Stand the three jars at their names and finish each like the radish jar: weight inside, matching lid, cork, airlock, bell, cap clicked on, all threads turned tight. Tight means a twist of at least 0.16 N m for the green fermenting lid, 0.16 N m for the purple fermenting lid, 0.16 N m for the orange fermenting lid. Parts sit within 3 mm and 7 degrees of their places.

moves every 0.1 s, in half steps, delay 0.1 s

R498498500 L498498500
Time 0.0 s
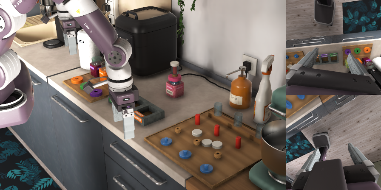C527 R478660509499600501534501406094e433550517 L420649650501600501467500594094e381540626

R498492500 L498492500
R498478500e498482500 L496480499e498482500
R496466499e500466500 L496466501e502466500
R496462501e504460499 L498462501e505460503
R496472501e504470499 L498472500e503470503
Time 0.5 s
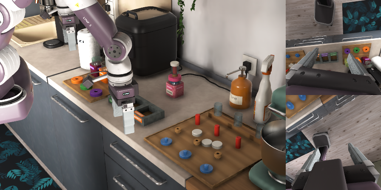C527 R478654509499600501534501406094e433544517 L420643650501600501467500594094e380534626

hold
hold
hold
hold
hold
B504500503
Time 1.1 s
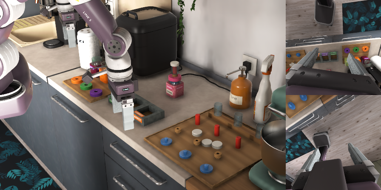C527 R478652509499600501534501406094e433542517 L420642650501600501467500594094e381532626

B513500511
B526500521
B538501531
B547501539
B554502544
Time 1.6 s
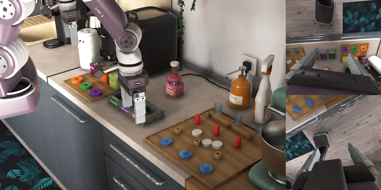C527 R492652521500600501540501409094e452542529 L424641657501600501460500592094e390532634

B557502547
B556502547
B552502544
B546502538
B537501531
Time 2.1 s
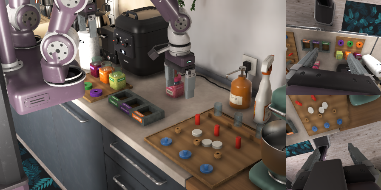C527 R526653557499600500555501417094e482542556 L436642680500600501445500583094e404532649

B526500521
B513500510
hold
hold
hold
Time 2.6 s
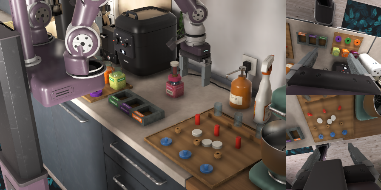C527 R534652569499600500560501420094e488542563 L438642687500600501441500580094e406532652

hold
hold
hold
hold
hold
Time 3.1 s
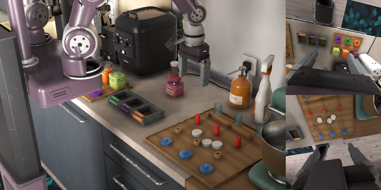C527 R534652569499600500560501420094e489542563 L438642687500600501441500581094e407532653

hold
L497510512
L502524529
L505544548
L508558563500500500488
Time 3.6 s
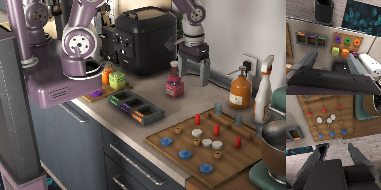C527 R534652569499600500560501420094e489542563 L438645691500600501441500581094e411535660

L507564569
L504566571
L504566571
L506568571
L506568571
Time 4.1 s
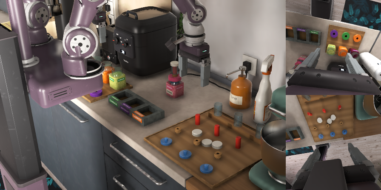C527 R534652569499600500560501420094e489542563 L440661708500600499441500580082e419547676

L506568571
L507568569
L507568569
L506564563502502499500
L506558555
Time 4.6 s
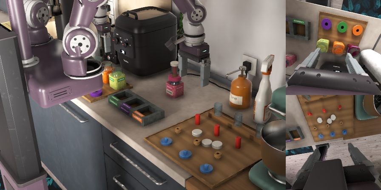C527 R534652569499600500560501420094e489542563 L443682729500600499441500581082e424570695

L504546538
L501532523
L500516510502500500500
hold
hold
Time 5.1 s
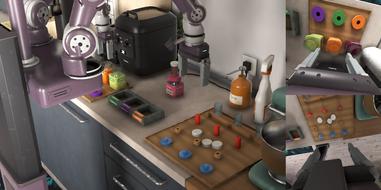C527 R534652569499600500560501420094e489542563 L444692737500600500441500581082e425579699

hold
hold
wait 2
L499496498
hold
hold
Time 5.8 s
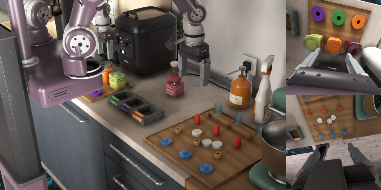C527 R534652569499600500560501420094e489542563 L444691737500600500441500581082e425579699

hold
L498512500
L498528501
L497540503500498500500
L497546503
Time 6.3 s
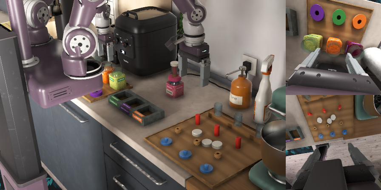C527 R534652569499600500560501420094e489542563 L444697737500600500441500581082e425583701

L498548500
L499546498
L499546498
L499546498
L499538498500500498500
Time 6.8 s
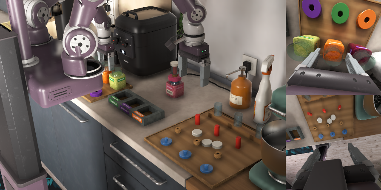C527 R534652569499600500560501420094e489542563 L444710737500600500441500580082e426595703

L498526500
L498512500
hold
hold
L499496498500500500473
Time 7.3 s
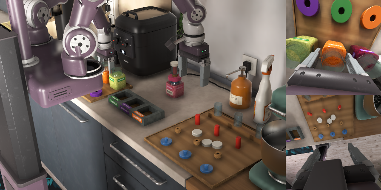C527 R534652569499600500560501420094e489542563 L444714738500600500441500580082e426598704

hold
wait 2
L498494500
L498476500
L500450500
L500420498
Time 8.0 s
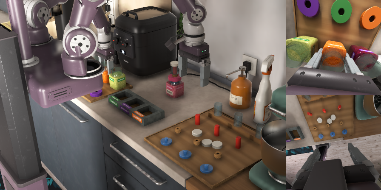C527 R534652569499600500560501420094e489542563 L443713738500600500441500580065e426597704

L499396496
L502386490
L509392479
L523414452
L537440427
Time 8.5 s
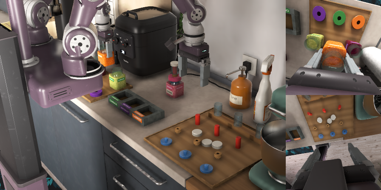C527 R534652569499600500560501420094e489542563 L445685735501600500441500580065e425571695

L546470408
L550492401
L550508401
L547516402
L547518402500500500500
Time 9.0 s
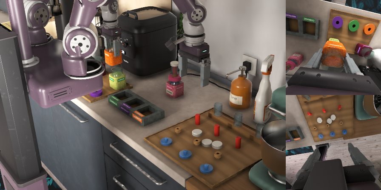C527 R534652569499600500560501420094e489542563 L458682710500600500441500580065e435565682

L547520402
L547520402
L545522402
L547522402
L547522402
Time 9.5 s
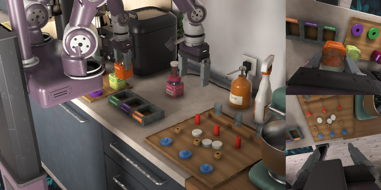C527 R534652569499600500560501420094e489542563 L471689684500600500441500580065e448568667

L547520404
L547520404
L547522404
L547524404
L543526409
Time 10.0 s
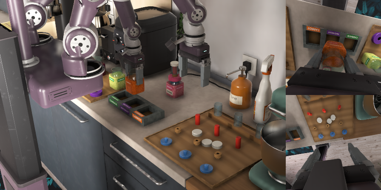C527 R534652569499600500560501420094e489542563 L485695658500600500441500580065e459575649

L539526419
L528524439
L517520461
L506510483
hold
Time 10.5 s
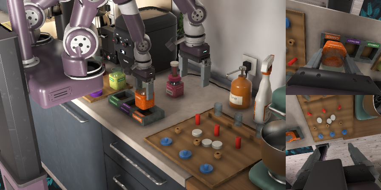C527 R534652569499600500560501420094e489542563 L493702642500600500441500581065e463582640

L496496499
hold
hold
hold
L504506499
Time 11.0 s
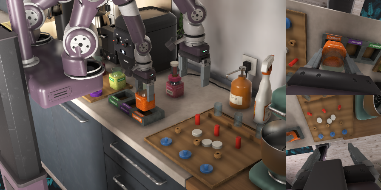C527 R534652569499600500560501420094e489542563 L493702641500600500441501580065e463582639

L509514498500502500500
L506512499
L500506500
L498506501
L496510501
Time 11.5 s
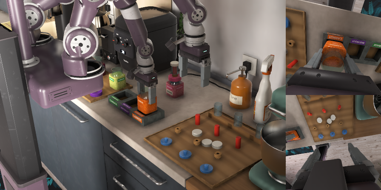C527 R534652569499600500560501420094e489542563 L495706641500600500441500581065e464586639

L496516499
L496522499
L498522501
L498518501
L498512500
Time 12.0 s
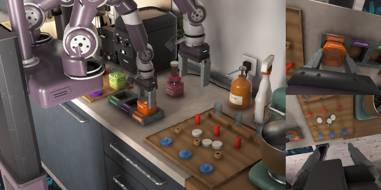C527 R534652569499600500560501420094e489542563 L495712641500600500441500581065e466592639

L496506499
L496500501
L496500501
hold
hold
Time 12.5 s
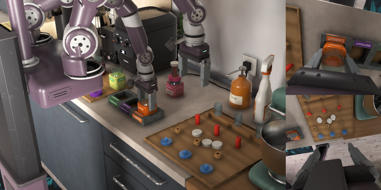C527 R534652569499600500560501420094e489542563 L495714641501600499441501581065e466593639

L498496501500500500500
hold
hold
L498496500
L498498500500500500510
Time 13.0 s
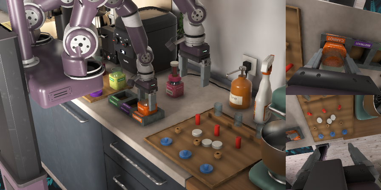C527 R534652569499600500560501420094e489542563 L495714641500600499441501581065e466593639

hold
hold
hold
L496492501
L496474501502500500500
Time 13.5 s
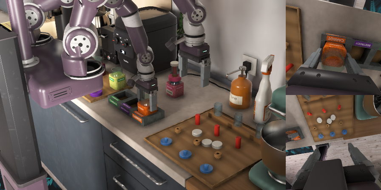C527 R534652569499600500560501420094e489542563 L495713641500600499441501581075e466593639

L496450501
L496426501
L488420516
L470434549
L454454576
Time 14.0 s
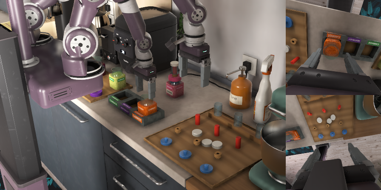C527 R534652568499600501560501420094e489542563 L492696646501600500441500581075e461577642

L446474592500498500500
L443488596502496500507
L443496596502496500500
L441498595
L441500595502496500500
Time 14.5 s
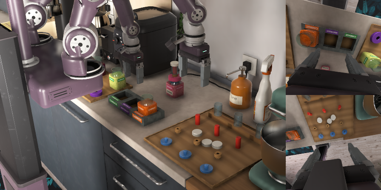C527 R534652569499600500560501420094e489542563 L478693671501600500440501580082e453571660

L443500598502494500500
L441500597
L441502597502496500500
L443502596502496499500
L443500596502496499500
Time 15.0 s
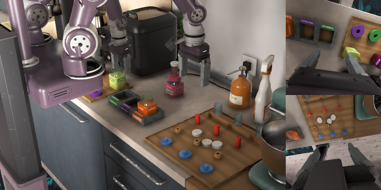C527 R534652569499600500560501420094e489542563 L464693697502600501436501577082e442572678

L443500596
L443502598
L443502598
L443502596502500500500
L443500596502502500500
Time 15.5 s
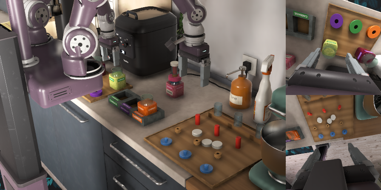C527 R534652569499600500560501420094e489542563 L449693723502600501436500576082e429576693

L443500596502504500500
L443502596502504499500
L444504594502506499500
L446506590502508500500
L453510579502506500500
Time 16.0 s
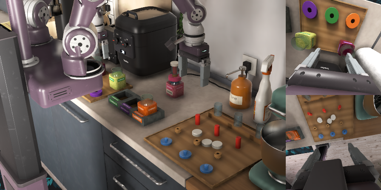C527 R534652569499600500560501420094e489542563 L435694748503600501440501580082e417585705

L467514556502504500500
L480514532502504500500
L491508514
hold
hold
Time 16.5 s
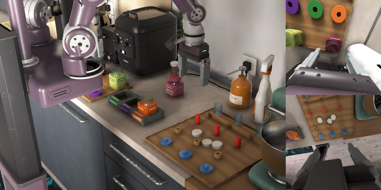C527 R534652569499600500560501420094e489542563 L430697757503600502442500581082e413592708

hold
L499498498
hold
L497508495
L497524495502498499500
L497536495
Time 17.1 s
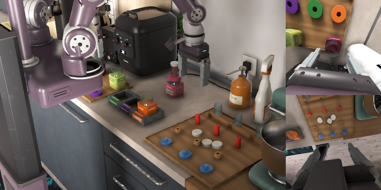C527 R534652569499600500560501420094e489542563 L429698757503600502442500581082e413593708

L499544496
L499548498
L499548498
L499538498
L499526498
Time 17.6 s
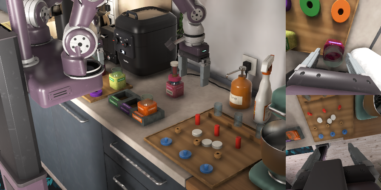C527 R534652569499600500560501420094e489542563 L429711757503600503441500581082e414604709

L499514498
L499504498
hold
L500496498500500500473
hold
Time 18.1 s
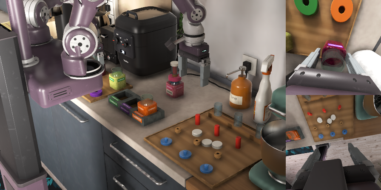C527 R534652569499600500560501420094e489542563 L429714757503600503441500581082e414606709

hold
hold
hold
L499480498
L498458500
L500426500
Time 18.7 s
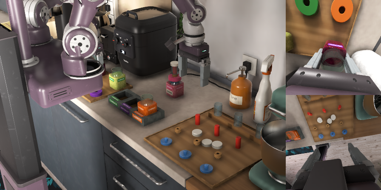C527 R534652569499600500560501420094e489542563 L429713756503600503441500581065e414605709

L501400496
L506392485
L515398469500498500500
L530418443500494500500
L541440421500492500500
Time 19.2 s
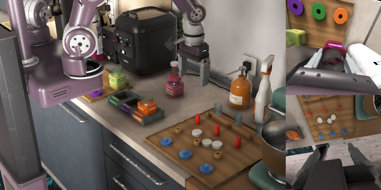C527 R534652569499600500560501420094e489542563 L432688752503600504440499580065e415579703

L548462408498492500500
L549478403498494500500
L550488401498496500500
L549494403498496500500
L549496403
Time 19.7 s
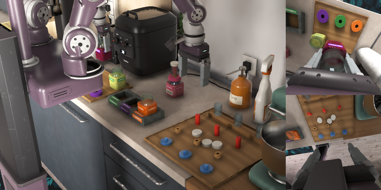C527 R534652569499600500560501420094e489542563 L445681728503600504435499576065e424566690

L551498403
L550498401500500500500
L550498401
Re502504500 L549498403500502500500e548488452
L551496403498504500500
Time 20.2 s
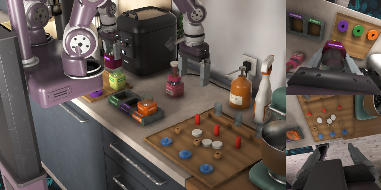C527 R534652569499600500560501420094e489542563 L459682702503600504435499576065e436562676

L549498403498506500500
L549500403
L549506404500506500500
L548516406500506500500
L545530414498506500500
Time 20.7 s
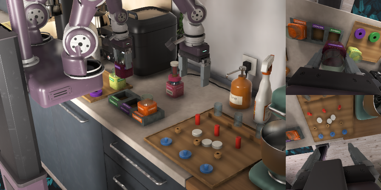C527 R534652569499600500560501420094e489542563 L473683676503600504438499579065e447563660

L538544425499504498500
L528558443
L518568459500502500500
L509562478
L502546490
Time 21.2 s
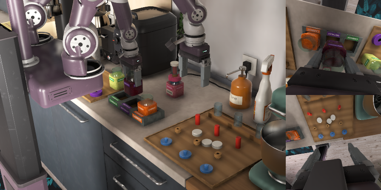C527 R534652569499600500560501420094e489542563 L481699660502600503441499580065e458577652

L499524498499500498500
L496506499
L496498499
hold
hold
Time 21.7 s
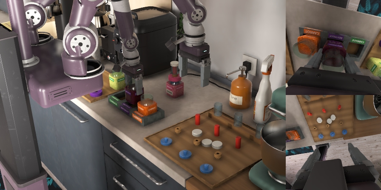C527 R534652569499600500560501420094e489542563 L482704660503600503441500580065e459580652

L498502501
L495508503
L496512501
L496512501
L496516499
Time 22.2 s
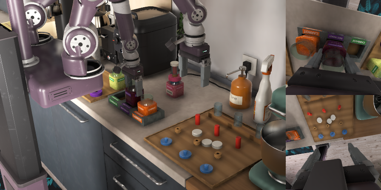C527 R534652569499600500560501420094e489542563 L482706660503600503441500580065e460583652

L496520499
L496522499
L496520501
L498514501
L496508499
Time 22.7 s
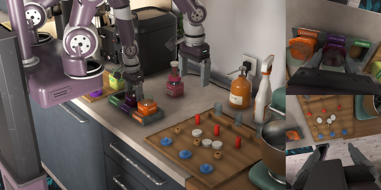C527 R534652569499600500560501420094e489542563 L481713660503600503441500580065e461589653

L498502500
hold
hold
hold
L496500499500500500510
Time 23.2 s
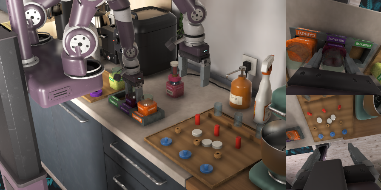C527 R534652569499600500560501420094e489542563 L481714660503600503441500580065e461590653

hold
hold
hold
L498490501
L498470501
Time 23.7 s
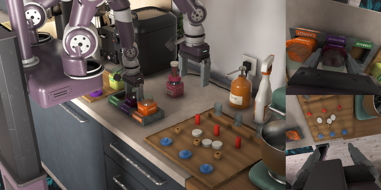C527 R534652569499600500560501420094e489542563 L481714660503600503441500580075e461589653

L498446501
L495424503
L490418518
L475434554
L462458586500498502500
